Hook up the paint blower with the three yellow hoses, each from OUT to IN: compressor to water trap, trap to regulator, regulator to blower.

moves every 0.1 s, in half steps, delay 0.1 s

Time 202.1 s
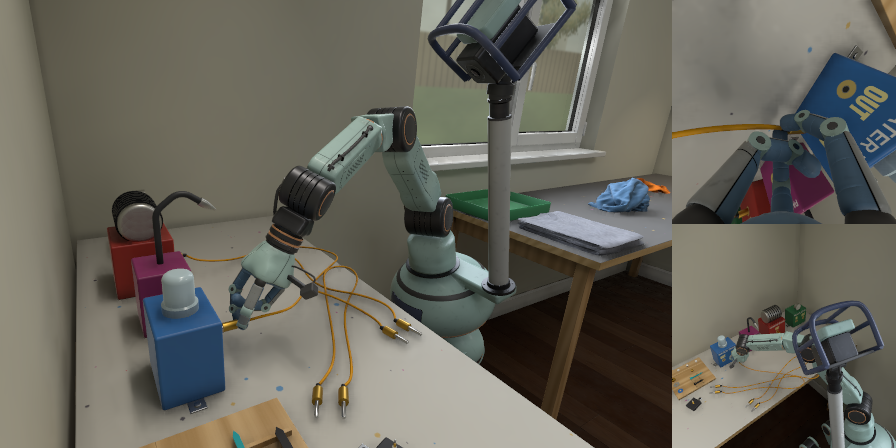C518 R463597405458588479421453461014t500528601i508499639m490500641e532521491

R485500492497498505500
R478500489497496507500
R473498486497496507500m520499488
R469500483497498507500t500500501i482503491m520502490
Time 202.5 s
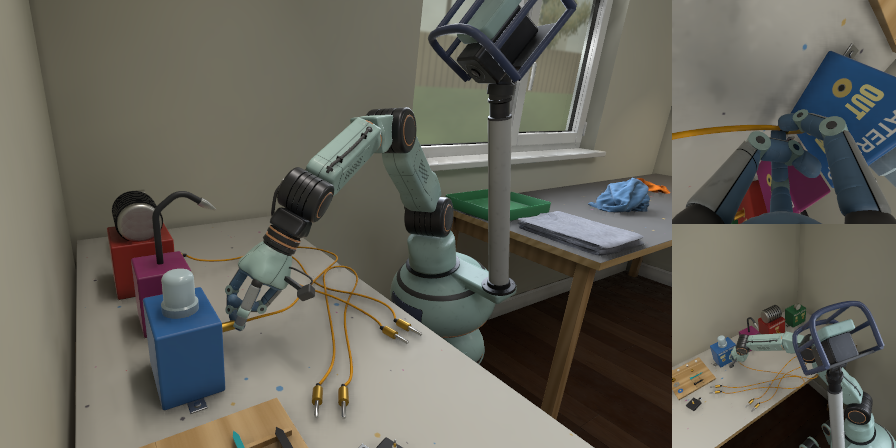C518 R460596403455586477423449460016t500528601i507496638m490497640e530523490

R469502483497498507500
R467502483i485505494m521504490
R463504482
R465504482
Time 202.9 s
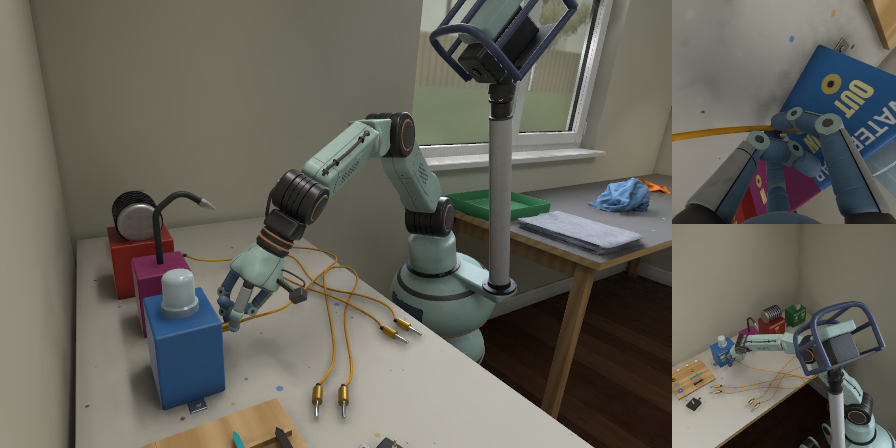C518 R456596400453585475425447460021t500528602i508490635m489490637e529526487

R471502485
R480504491t500500499
R493504497i490509499
R505504503
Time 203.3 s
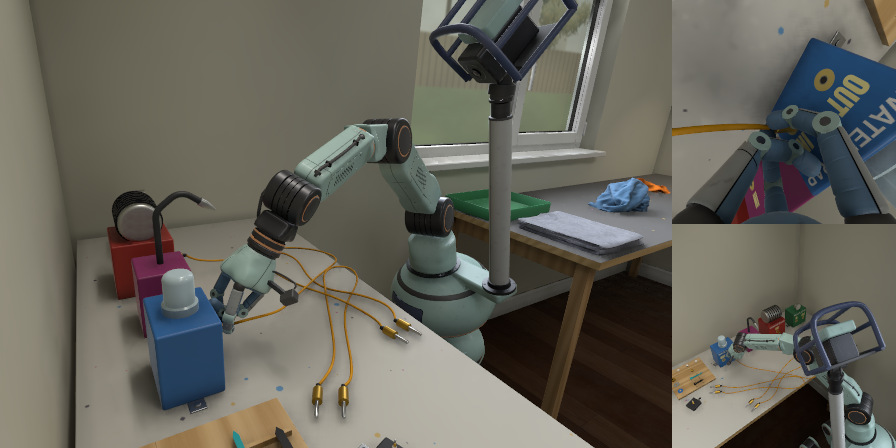C518 R455596399453585475425447460026t500528602i508485633m490486635e528526487

R513504508
R518502509t500500501i488504497m520508492
R518502509i486500494m519504490
hold
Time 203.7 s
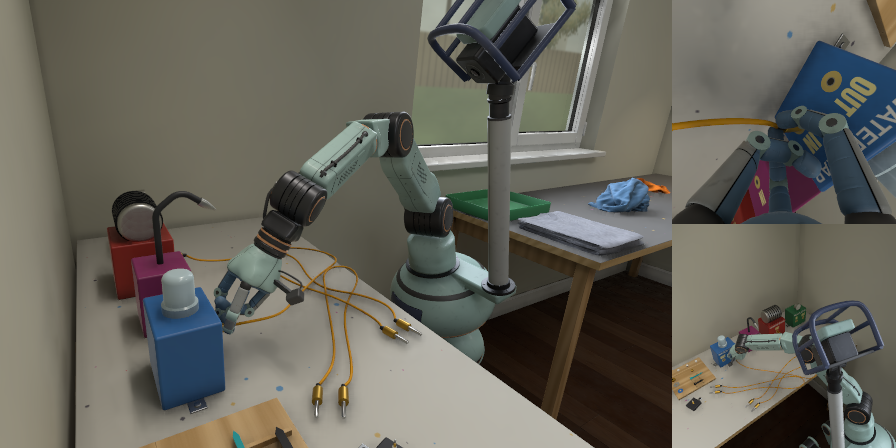C518 R457596401452584475426446460016t500528602i510496638m492497640e530523490

R507500503
hold
hold
Rt500500499i504502501m498503500
Ri510505499m490506499
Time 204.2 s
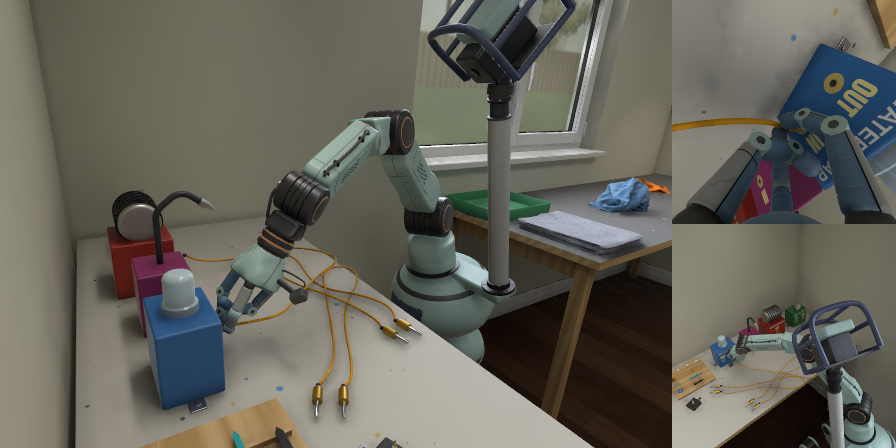C518 R458596401452584475426446460015t500528602i510498639m491499641e530523490

hold
Ri510505498m490504498
Rt500500501i507507505m491507504
Ri500506505m497506505
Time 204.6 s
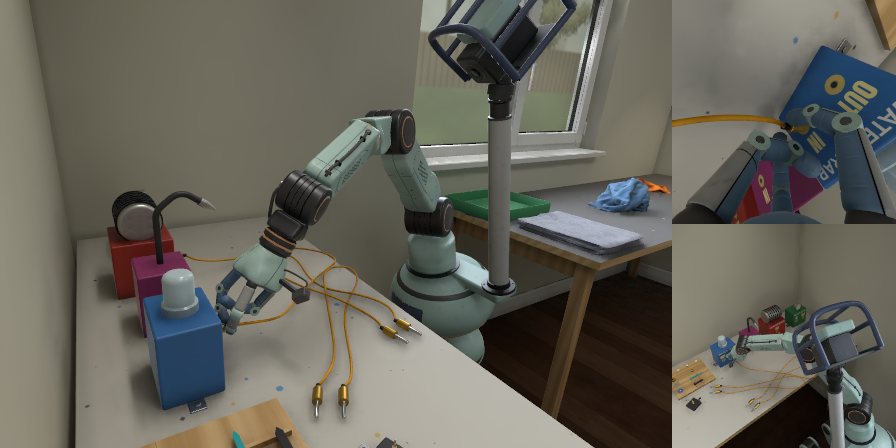C518 R458596402453584475426446460029t500528601i520503638m482504639e531522490

Ri495504504m502504505
Ri496503504m503502504
hold
Ri500501503m501501502
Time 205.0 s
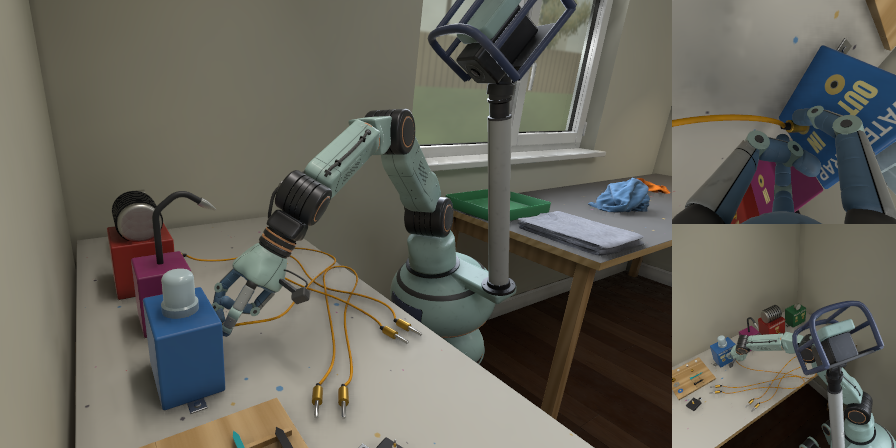C518 R458596402453584475426446460031t500528602i518510644m481510645e531522490

hold
hold
R509484505500498500500
R522466511500494500500
R537450518500486500500
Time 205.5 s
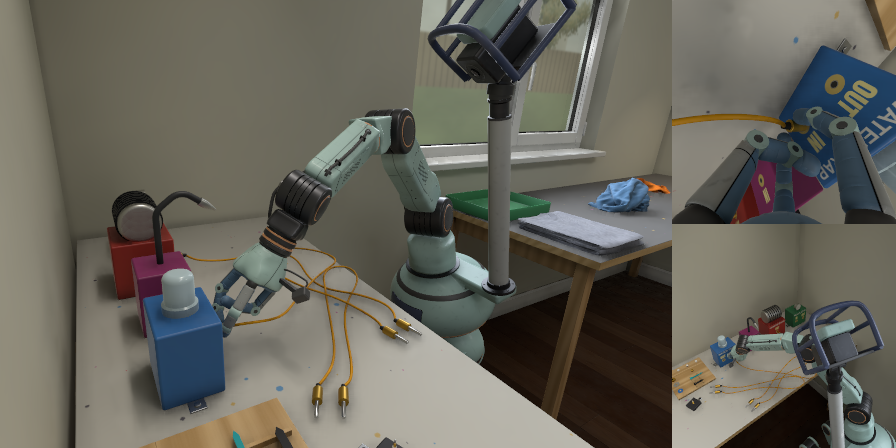C518 R460594402453584474426446459031t500528603i519510646m482510647e532520492

R548452522502476500500
R550466522504466497500
R548484518504462497500
R541498514504464497500
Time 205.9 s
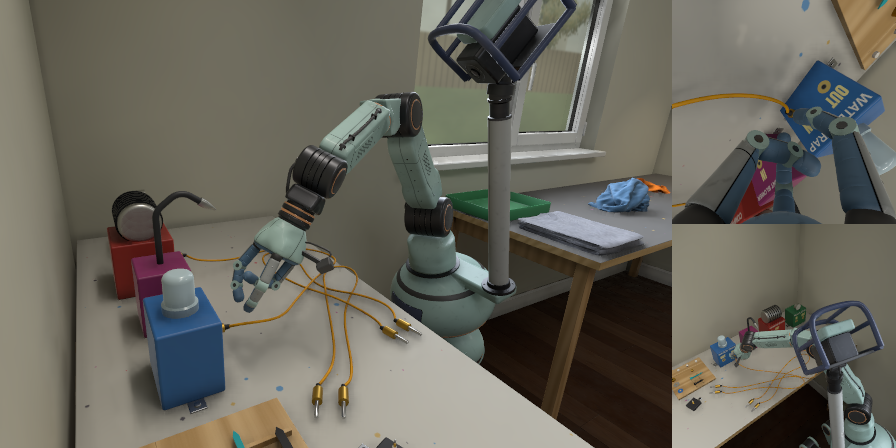C518 R470586407459585467435447445031t500528602i519510646m482510647e537511502

R540504512504464497500
R538510512502462498500
R537512514502462498500
R541510514502462500500
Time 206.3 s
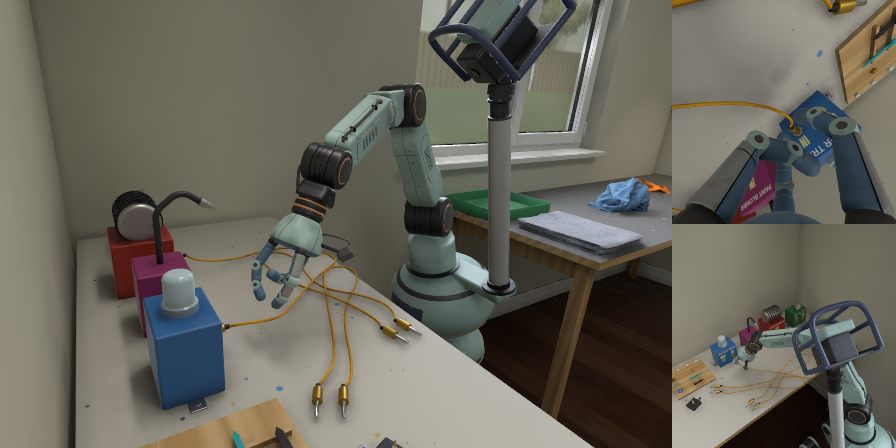C518 R479587410471586458453449428031t500528602i519510646m482510647e539507508

R545508513502462500500
R549506516502462500500
R554504519502462500500
R558502521502462500500
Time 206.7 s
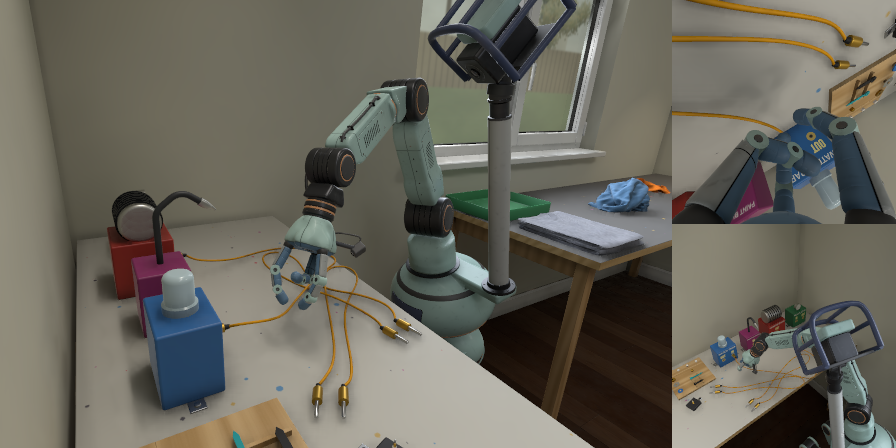C518 R489589413483587453475450417031t500528602i519510646m482510647e542504513

R560500520502462500500
R558498521502464500500
R558500521502462500500
R554500521500462498500
